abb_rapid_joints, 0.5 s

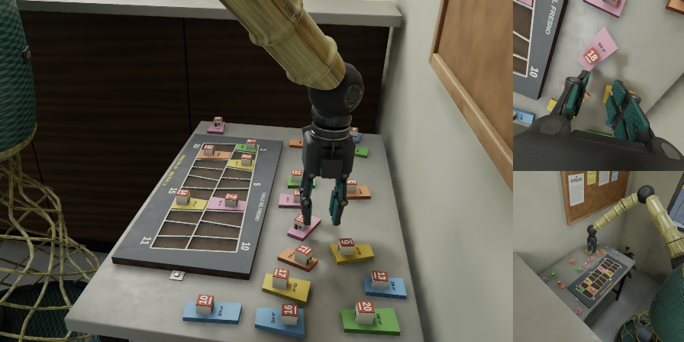R joints 132 40 11 97 -52 -47 -59, 740 -464 81, -2 0 -100, 98 -22 -2, 40. Torso joints 661. Base. Camera 457 -1090 541, 22 84 -49, 97 -24 1
MoveAbsJ [132.0,40.0,11.5,96.7,-52.1,-46.5,-59.2], vmax, fine, tool0;
g_MoveTo 40.3;
Set_torso [661.5];
Set_base [0.0,0.0,0.0];

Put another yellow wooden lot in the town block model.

MoveAbsJ [127.9,41.2,14.2,88.1,-50.6,-50.0,-67.8], vmax, fine, tool0;
Set_base [0.1,0.0,0.0];
